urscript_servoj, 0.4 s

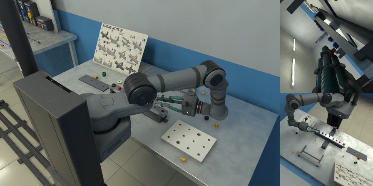R joints 34 1 79 88 1 116 -121, 423 -17 96, -26 96 -9, 4 -9 -100, 21. Torso joints 797. Base. Camera -276 -479 777, 61 51 -61, 64 -77 -1
servoj([0.5864, 0.0228, 1.3859, 1.5272, 0.0222, 2.0304, -2.1169])
rq_move(213)
set_torso([0.797])
set_base([0.000, 0.000, 0.0000])

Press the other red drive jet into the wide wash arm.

servoj([0.6009, 0.0347, 1.3823, 1.5696, 0.0178, 1.9879, -2.1310])
rq_move(236)
